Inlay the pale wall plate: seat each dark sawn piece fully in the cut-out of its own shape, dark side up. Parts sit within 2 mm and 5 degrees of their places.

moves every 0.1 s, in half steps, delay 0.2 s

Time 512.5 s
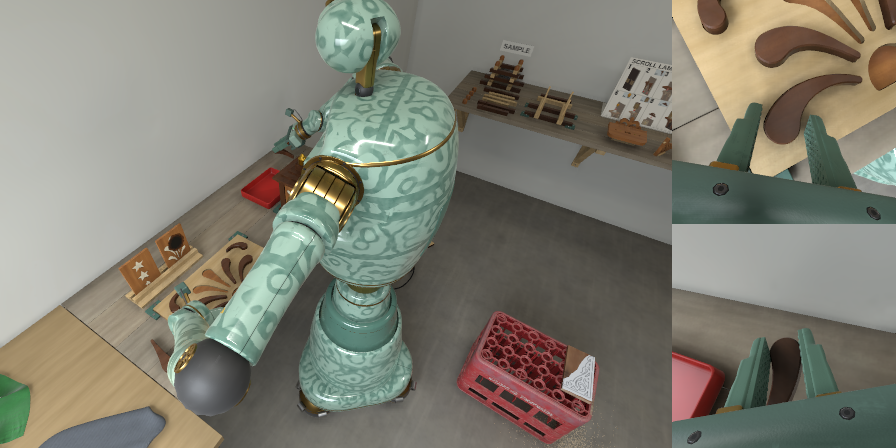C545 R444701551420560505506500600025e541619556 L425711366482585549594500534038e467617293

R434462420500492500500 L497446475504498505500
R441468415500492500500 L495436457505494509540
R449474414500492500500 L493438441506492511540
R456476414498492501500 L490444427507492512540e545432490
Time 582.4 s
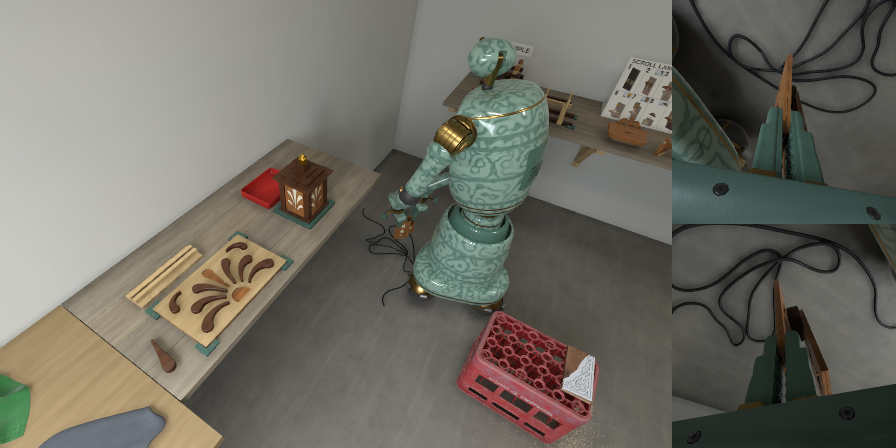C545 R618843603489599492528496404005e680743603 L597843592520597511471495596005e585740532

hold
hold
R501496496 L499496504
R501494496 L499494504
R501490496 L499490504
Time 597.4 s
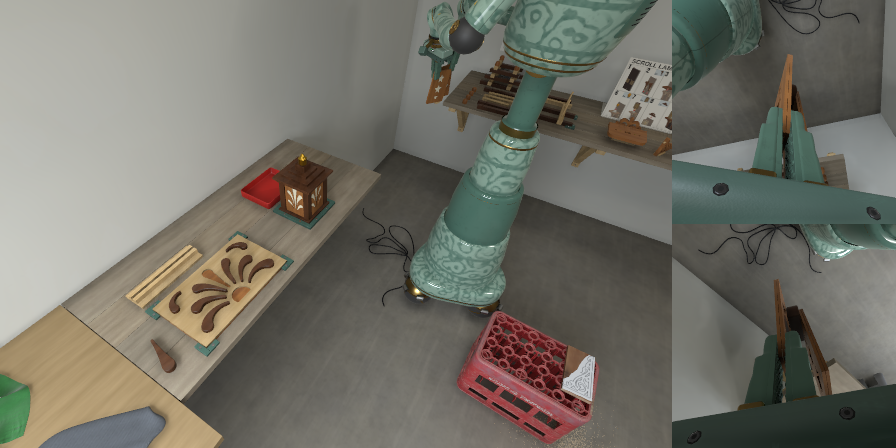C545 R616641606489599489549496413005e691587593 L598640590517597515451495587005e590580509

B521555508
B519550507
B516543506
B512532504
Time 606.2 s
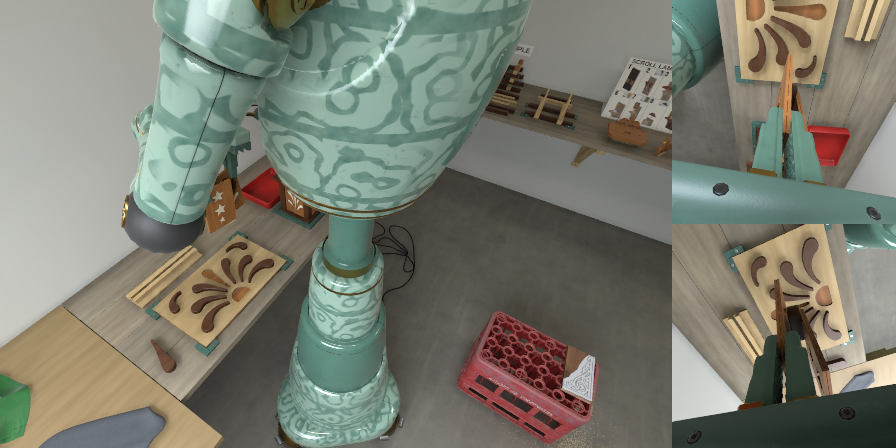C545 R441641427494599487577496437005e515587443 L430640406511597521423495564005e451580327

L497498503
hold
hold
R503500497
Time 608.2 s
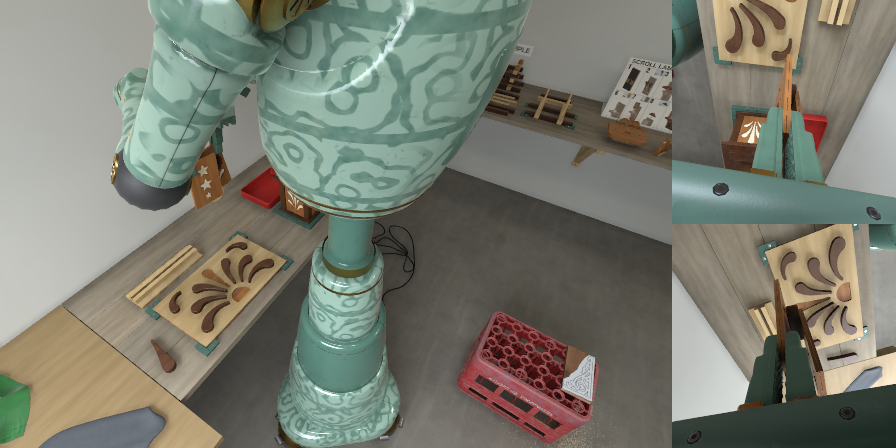C545 R430631441493599487580497440005e505584448 L419630420511597521420497560005e444575341

R474474535499494496500 L473474536503494503500
R474476535499494498500 L473474536503494503500
R474476533 L472474534
R474474533497496497500 L472474534501496504500
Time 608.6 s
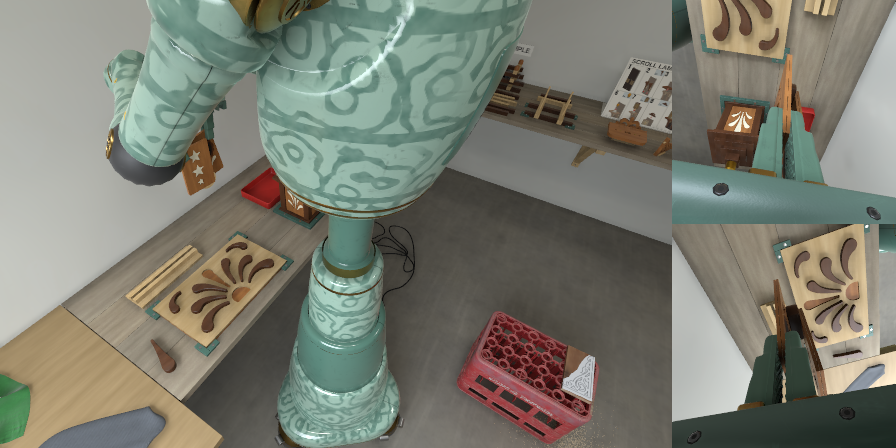C545 R424626448494599487582497442005e499581451 L414625426511597521418497558005e441571348

R474474533499494496500 L473474536503494501500
R474474533499494498500 L473474536503494501500
R476476532 L474474533501494504500
R476476532497496499500 L474474533
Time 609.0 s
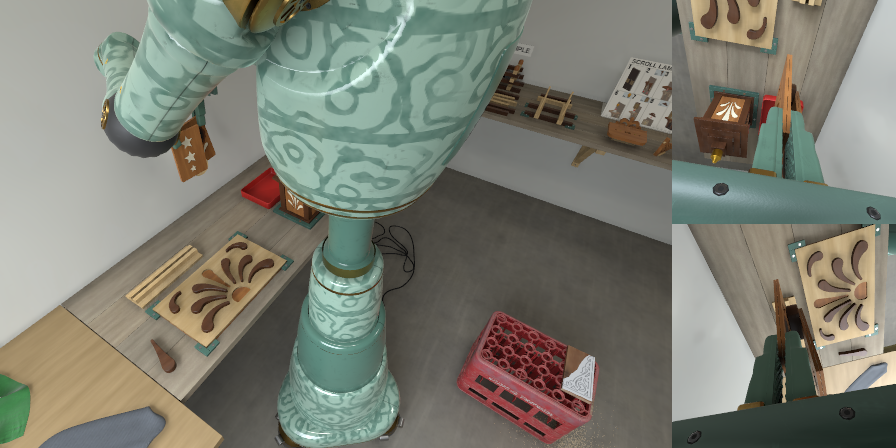C545 R417621455494599487583497445005e492576455 L408620434511597521417497556005e438565357

R479478529 L477476530503496503500
R480480527499494496500 L478478527503496503500
R484484521 L482484521
R490488514 L487486516501496504500
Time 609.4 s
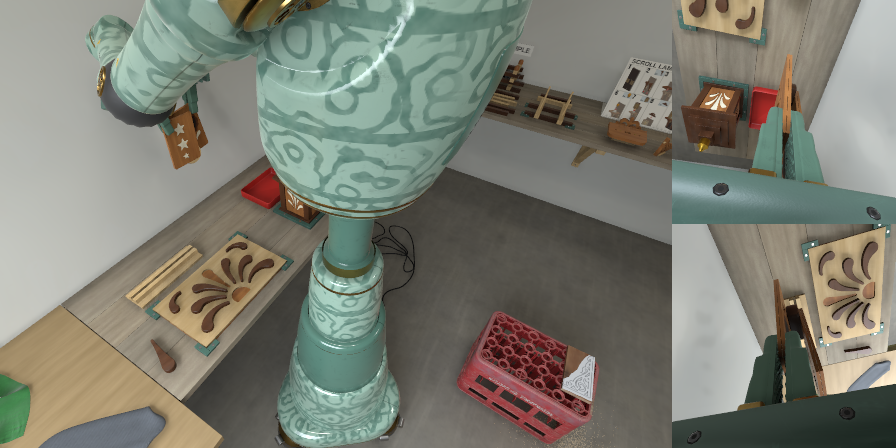C545 R412616462494599486584497446005e486572459 L404615440510597521416497554005e436558365

R495492508 L491490510
R499496504 L494494507
R501498502499498498500
hold
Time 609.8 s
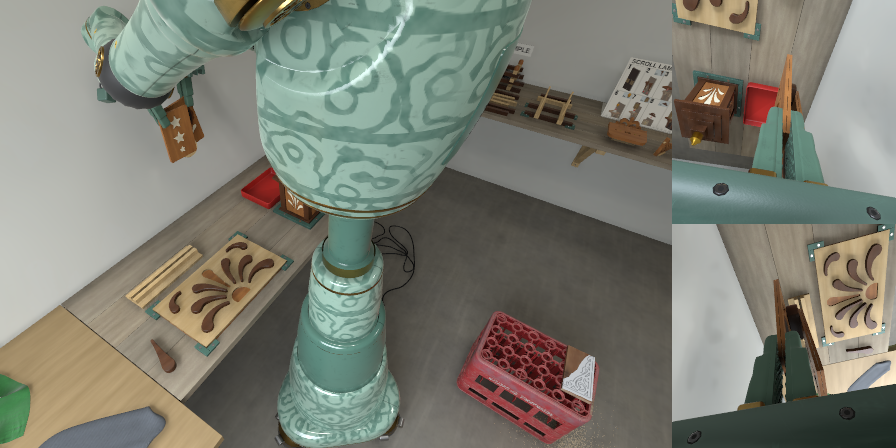C545 R409614465495599486585497447005e483568461 L401613443509597521415496553005e435553369

L498498501503498501500
R504500499
hold
hold
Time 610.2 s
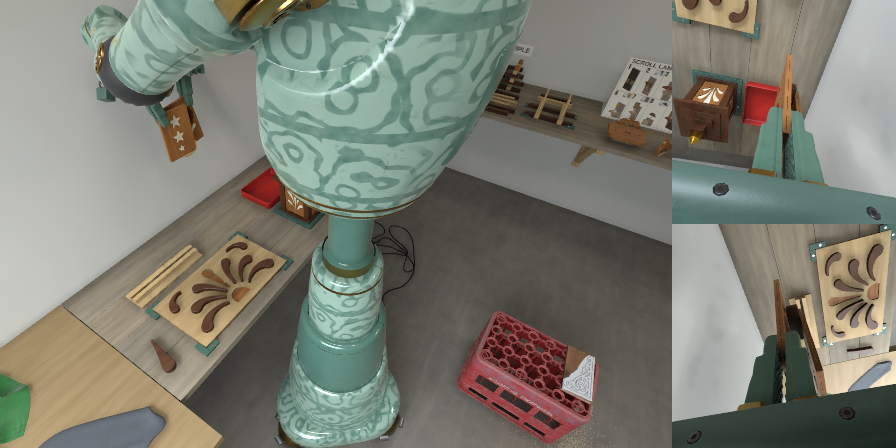C545 R409613465494599486585498448005e482568461 L401612443509597521415497553005e435553370

hold
R504506499 L500506500
R504514499e498510501 L498514501e504520499
R504522499e498524501 L498522501e504532499
R504532499e498534501 L500532500e503544497
R504540499e497536503 L500540500e503548497
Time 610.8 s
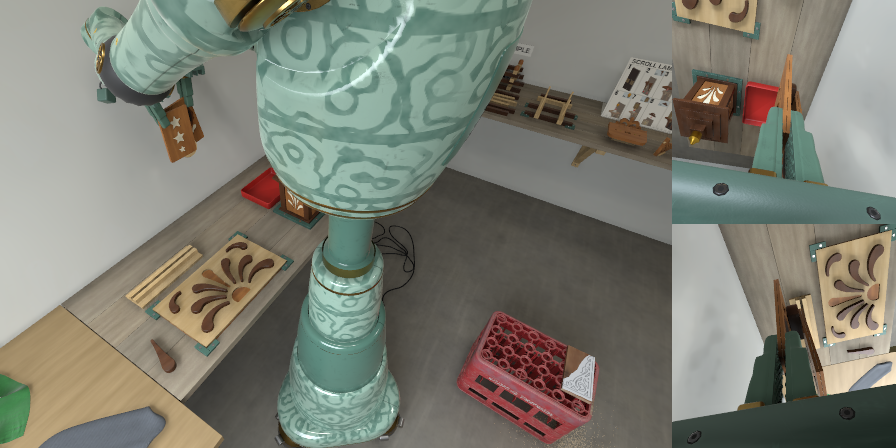C545 R409615465494599486585498448005e482569462 L401614443509597521415497553005e435553371

R504548499e498540505 L500548500e504550499
R504554499e499540504 L498554501e504548501
R504550499e499540503 L498550501e504548501
R504542499e496538501 L498542501e503548497
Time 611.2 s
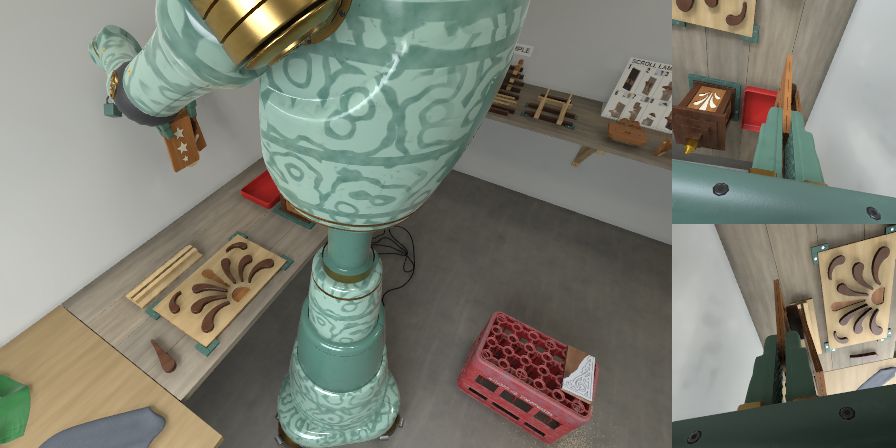C545 R409623465494599486585498448005e483577462 L401622443509597521415497553005e436562371

R504540499e496538501 L498540501e502548495
R503538497e496538501 L500538500e501548496
R503540497e496538501 L500540500e502548495
R502538499e496538501 L498540501e501548496
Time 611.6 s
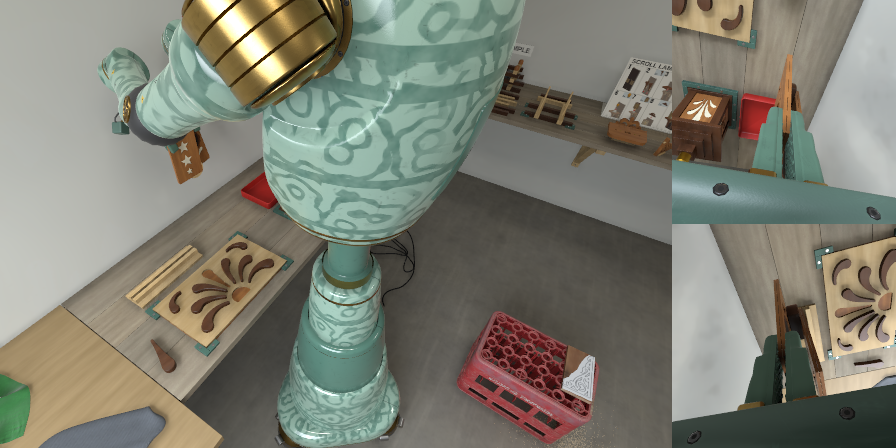C545 R409633465494599486585498448005e483586463 L401632443509597521415497553005e437571372

R502542499e496540501 L498542501e501550496
R504542499e496542501 L497542499e501552496
R504542499e499540503 L500542500e502550495
R504540499e497538503 L500542500e502548495
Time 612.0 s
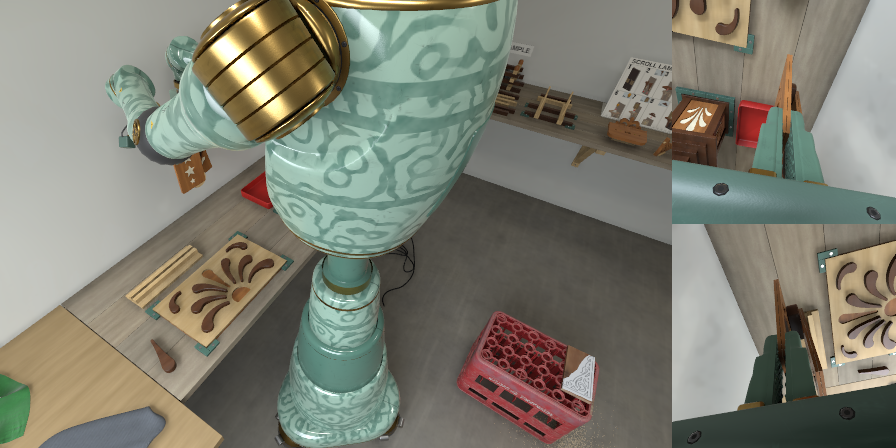C545 R409642465494599486585498448005e483594463 L401641443509597521415497552005e437580372

R504540499e497538503 L500540500e501548496
R504538499e496540501 L498538501e501548496
R502540499e496540501 L497542499e501548496
R504540499e496540501 L497540499e501550496
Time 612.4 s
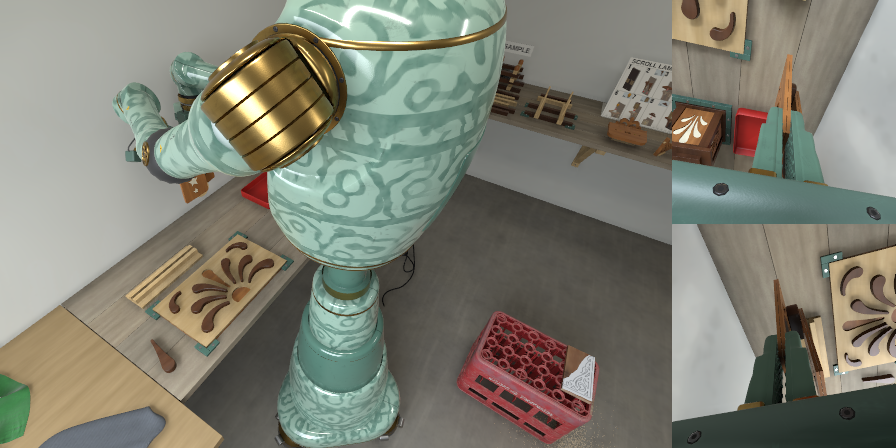C545 R409651465494599486585498448005e483603464 L401650443509597521415497552005e437589372

R504540499e497540503 L499542498e501550496
R504538499e497540503 L500538500e501548496
R502538499e495538504 L498538501e501548496
R501540497e497540503 L497540499e501550497
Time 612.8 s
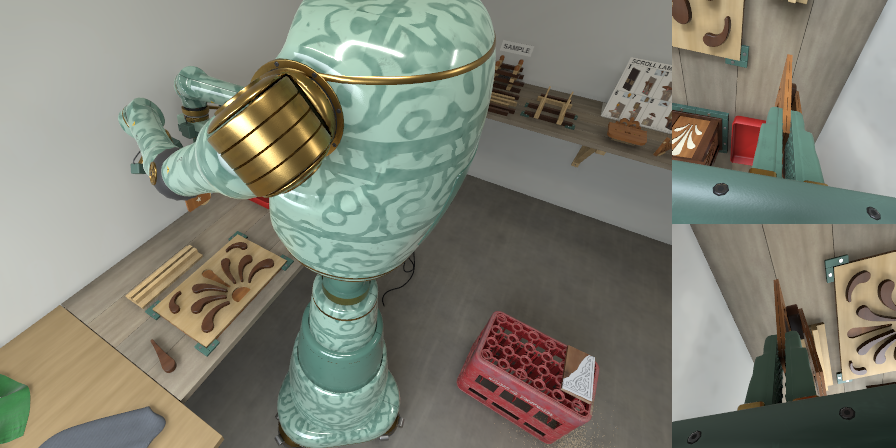C545 R409659465494599486585498448005e483612464 L401658443510597522415497552005e437599372

R503542497e497542503 L497542499e501550496
R504540499e497542503 L500540500e501550496
R504538499e497542503 L500540500e501550496
R504540499e498540505 L500540500e501552496
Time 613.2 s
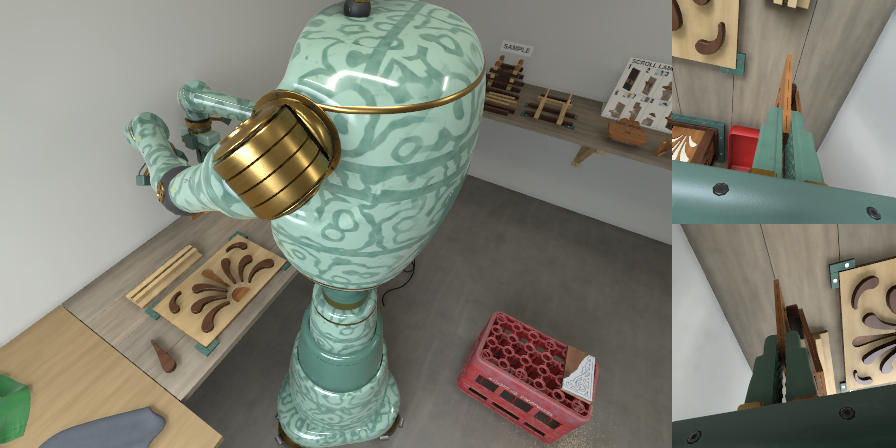C545 R409668465494599486585498448005e483621465 L401667443509597521415497552005e437608372

R503536497e496540508 L497536499e501552496
R502528499e496540508 L497528499e500552494
R502520499e496530506 L498520501e500542494
Re496514506 Le501524496
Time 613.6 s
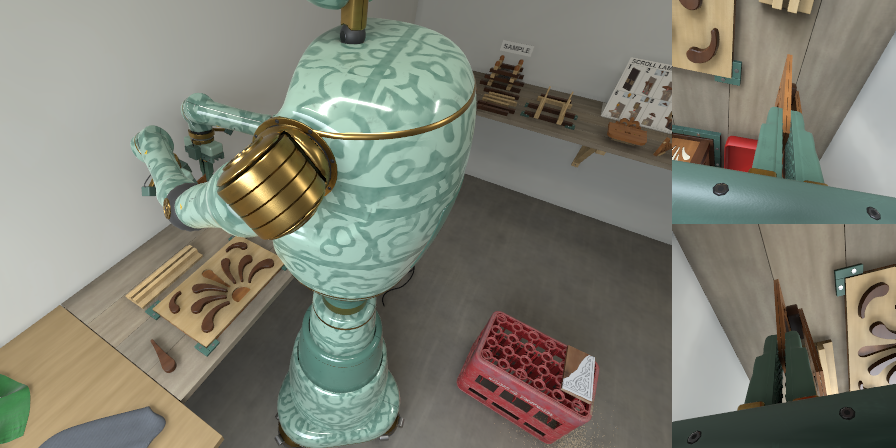C545 R409676465494599486585498448005e483630466 L401675443509597521415497552005e437618371

hold
hold
hold
L499502498
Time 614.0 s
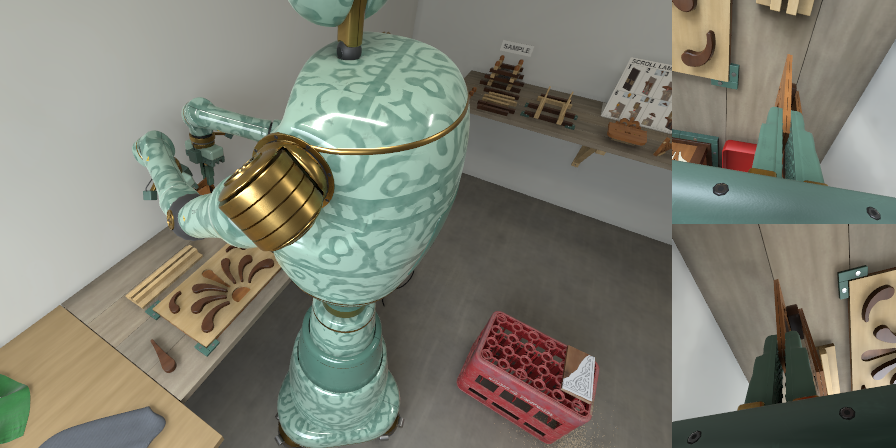C545 R409678465494599486585498448005e483634467 L401677443509597521415497552005e437623371

hold
R504504499 L499504498
R504508499 L499508498
R504516499 L498516501
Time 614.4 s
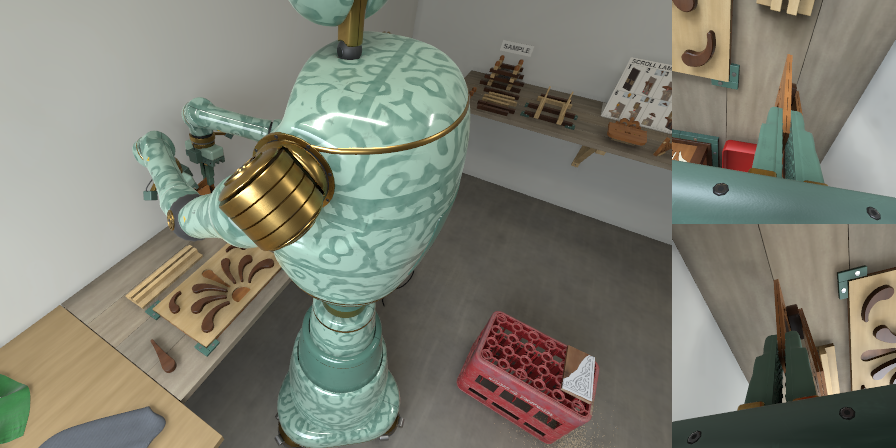C545 R409678465495599486585498448005e483634467 L401677443509597522415496552005e437623371

R504524499 L498524501
R503528497 L498528501
R503530497 L497530499
R503528497 L497528499
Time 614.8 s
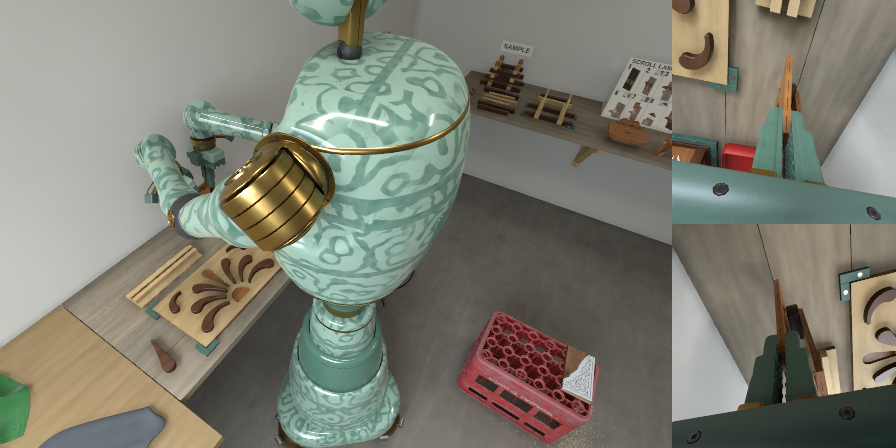C545 R409681465494599486585498448005e483634467 L401680443510597522415497552005e437623372

R504524499 L500524500
R504518499 L501518502
R504514499 L499514503
R506512498 L498510501
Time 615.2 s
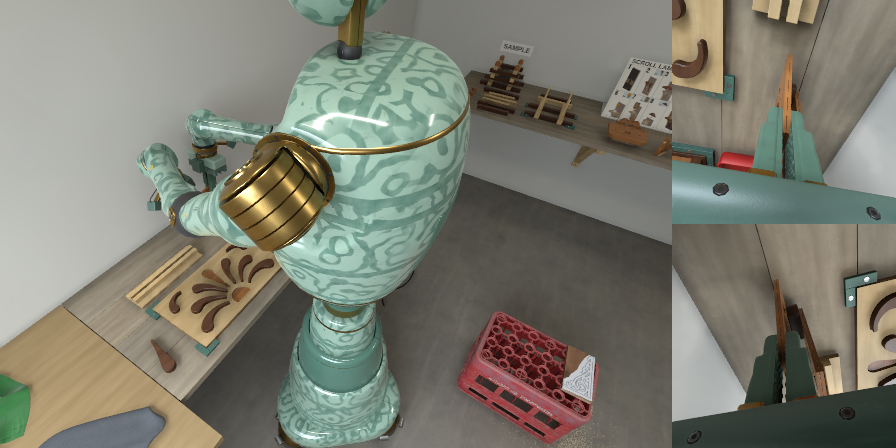C545 R409687465494599486585498448005e484635467 L401686443510597522415497552005e437623372

R506510498 L498506501
R501504502 L502504499
R493496505497498492500 L508504497501498504500
R491486505 L511506494
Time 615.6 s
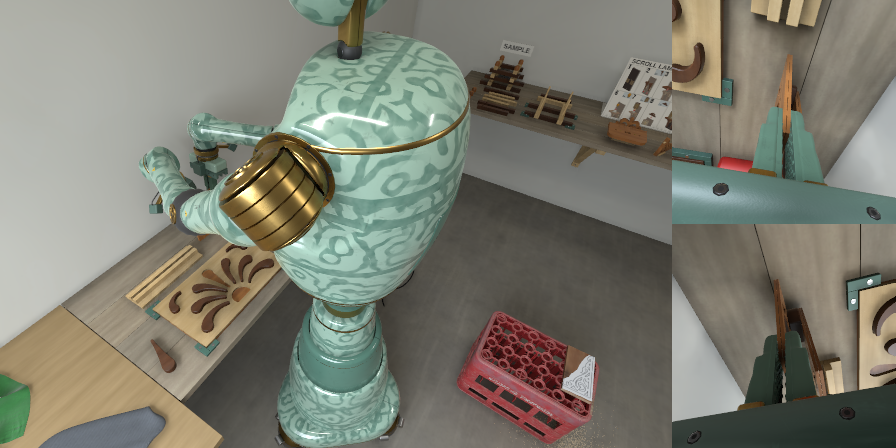C545 R409689465494599486585498448005e484635467 L401689443509597521415497552005e438622373

R492480503 L511508494500498500500
R502482499 L511508494
R509488497 L509506495
R513494495 L510506492
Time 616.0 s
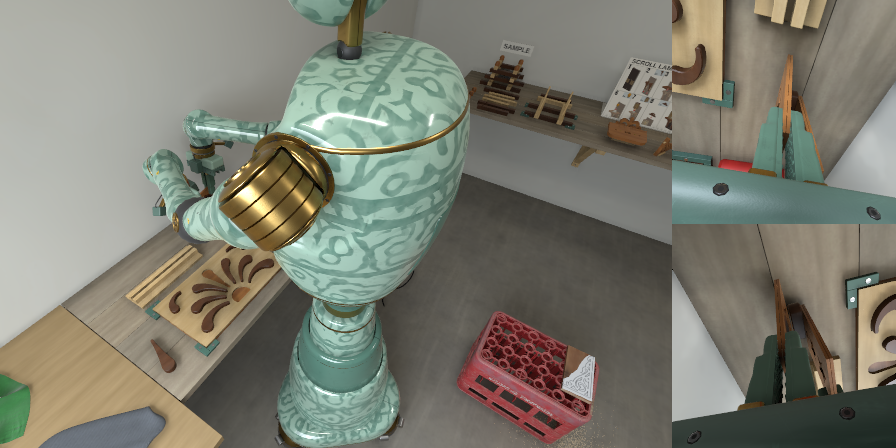C545 R408687466497599485586494448005e480632467 L402690442508597522414495551005e439625371

R514498491 L514506491497502499500
R512498491 L514504491
R511500494 L514504491
R508498497 L512506491
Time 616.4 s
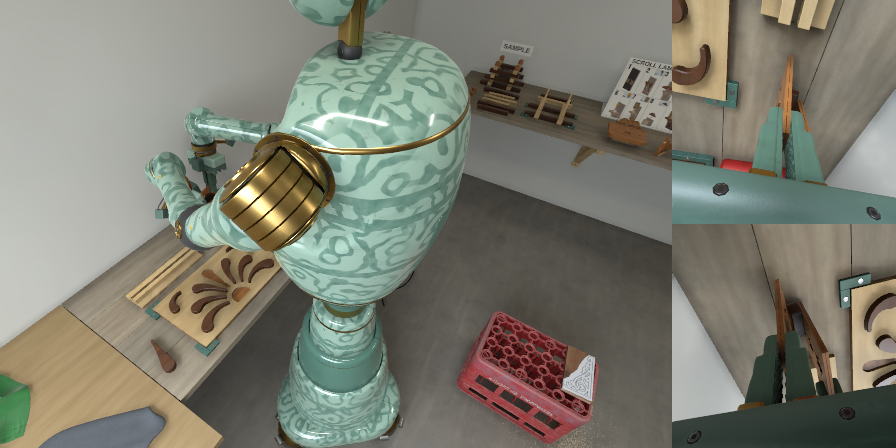C545 R410686465497599485585495448005e483634467 L404690442508597524414494551005e440628369

R506496498 L512506491
R500492500 L511506490
R496490501 L511504490
R492488503 L512504491
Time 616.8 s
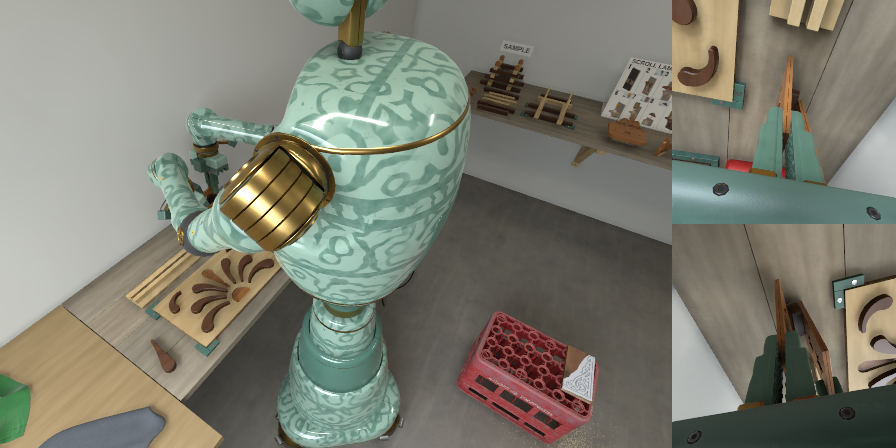C545 R411685464497599485585495448005e484635466 L406690441508597524414494551005e441630367

R492486503 L510504492
R491484505 L510506492
R491484505 L510506492
R491486505
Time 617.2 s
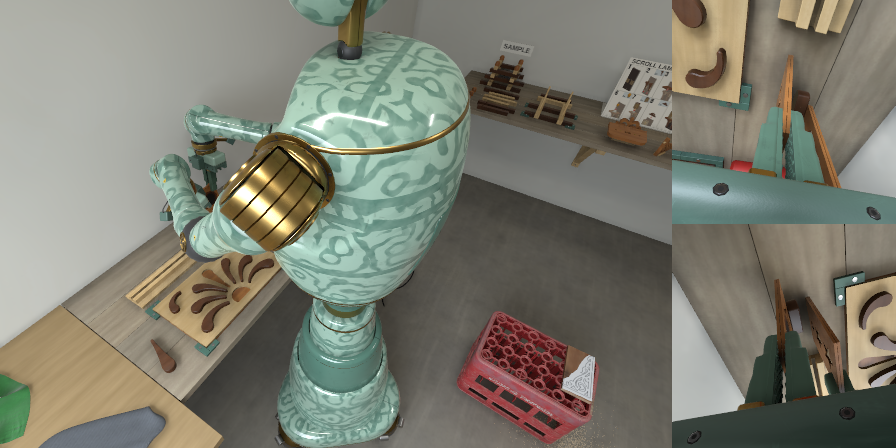C545 R410683465497599485586494449005e483634467 L408690439508597523414495551005e442632365

R493488505 L507504495
R495488504 L508504493
R496488501 L508504493
R496490501 L508500493
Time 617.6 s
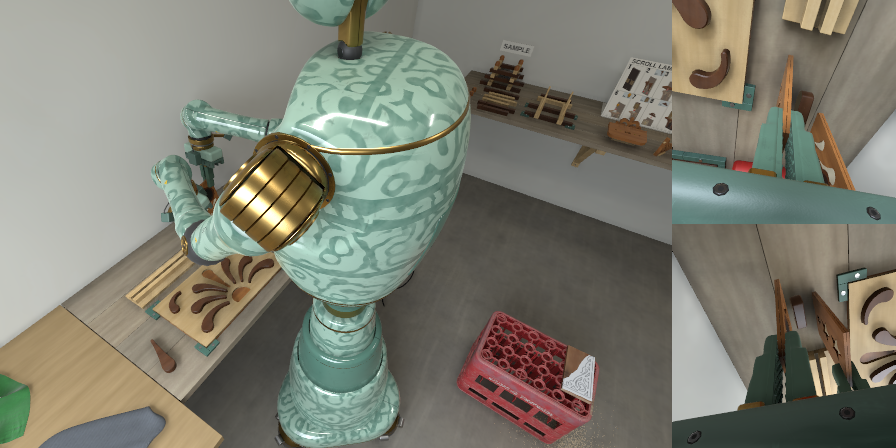C545 R408680466497599485586494448005e481632467 L409690439508597524414495551005e443633364

R496492501 L508494493
R498494501 L507482495
L506466498
R502498499 L506456498
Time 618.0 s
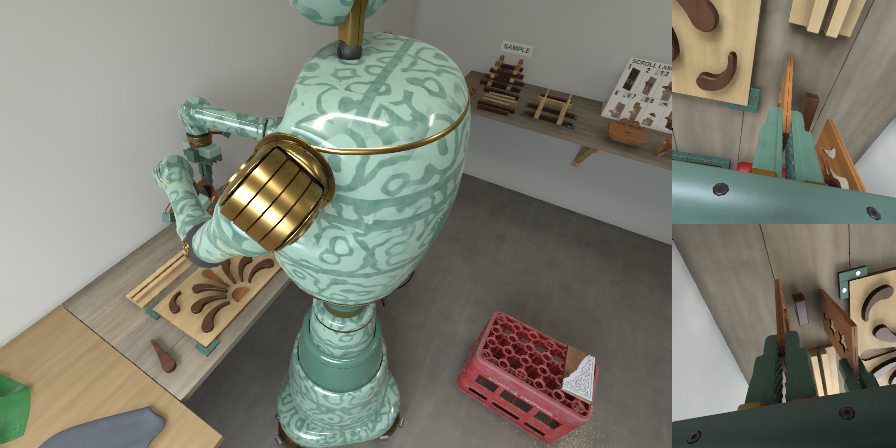C545 R407678466497599485585494448005e480632467 L410690438508597522414496551005e444634363

L504450499
L502456499
L502468499
L502482499
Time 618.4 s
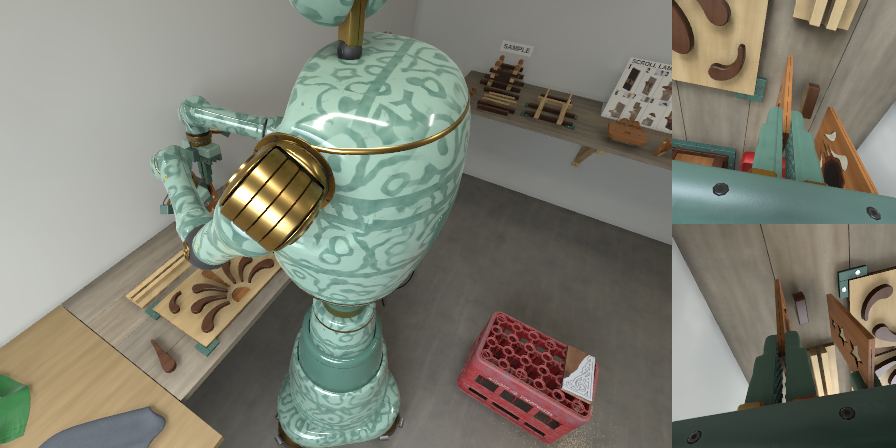C545 R407678466497599485586494448005e480631467 L411682437508597522414496551005e444635363

hold
hold
hold
hold
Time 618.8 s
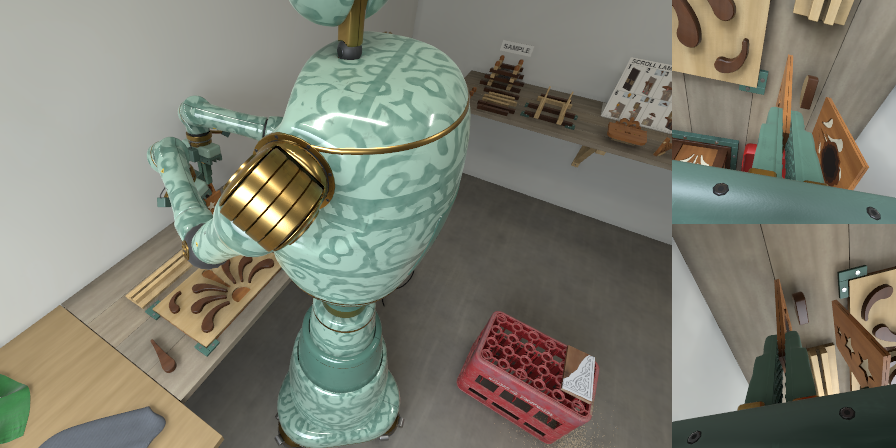C545 R407678466497599485586494448005e480632467 L411677437508597522414496551005e443634363

hold
R502498499
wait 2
L502500499501500502500
R501498502500498500500 L509502497505498509500
R503498501500496500500 L517508494511496517500
R502502499 L518518491513498525500
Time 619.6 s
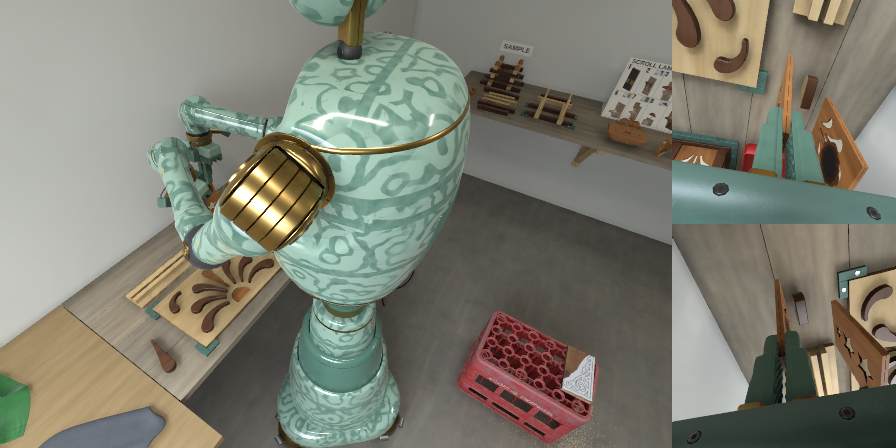C545 R407678466497599485586494449005e480632467 L411677437507597522414494551005e444634363

R503508497 L516528492517500530500
R501514497 L512536493518500532500
R504518499 L511540494521500533500
R504518499 L510542492521500533500
